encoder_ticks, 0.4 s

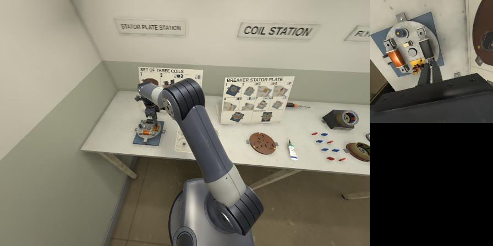R joints -43 55 56 0 69 -48, 489 397 928, -1 0 -100, 100 1 -1, 8. Torso joints 513. Base. Head 6 53. Camera 15 162 1531, 60 6 -80, 10 -100 0
1563,2675,2684,2052,2835,1502,8,513,0,0,2048,2112,2647

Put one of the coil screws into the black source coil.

1564,2678,2687,2052,2829,1501,0,513,0,0,2048,2111,2646
